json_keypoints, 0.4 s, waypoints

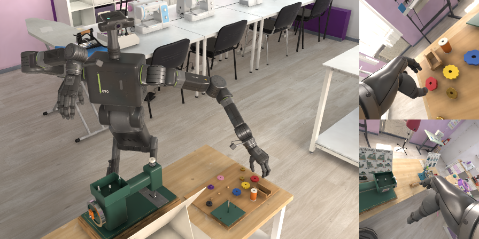R 503 9 537, 0 0 -100, 100 0 0, 96, tips 15 -12 123, 21 106 124, 4 106 125, -13 107 122, -28 104 102. L 204 779 65, 1 11 -99, -62 -78 -9, 53, tips 15 -13 124, 24 -81 125, 6 -81 125, -10 -40 66, -22 -39 59. Base. Camera 1712 638 1280, -84 -15 -52, -17 99 -1
{"right": {"points": [502.9, 8.9, 656.8, 444.8, 9.3, 536.9, 560.8, 9.2, 536.7], "thumb": [15.0, -12.1, 123.1], "index": [21.1, 105.6, 124.2], "middle": [4.0, 106.3, 125.3], "ring": [-12.5, 106.7, 121.6], "little": [-28.1, 104.4, 102.2]}, "left": {"points": [203.1, 765.3, 184.4, 181.4, 750.4, 61.8, 226.9, 807.1, 68.5], "thumb": [15.1, -12.8, 124.4], "index": [23.8, -80.8, 125.4], "middle": [6.3, -80.9, 125.3], "ring": [-10.1, -40.2, 65.7], "little": [-21.7, -38.8, 59.2]}, "base": [0.0, 0.0, 0.000]}

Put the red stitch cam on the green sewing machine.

{"right": {"points": [503.2, 9.0, 656.8, 445.0, 9.2, 536.9, 561.0, 9.1, 536.7], "thumb": [14.9, -12.0, 123.1]}, "left": {"points": [203.8, 765.0, 176.1, 188.2, 733.5, 55.7, 218.6, 799.8, 56.6], "thumb": [15.0, -13.0, 124.4], "index": [23.8, -81.2, 125.5], "middle": [6.3, -80.8, 125.2], "ring": [-10.2, -40.6, 64.9], "little": [-21.5, -38.8, 59.3]}, "base": [0.0, 0.1, 0.000]}
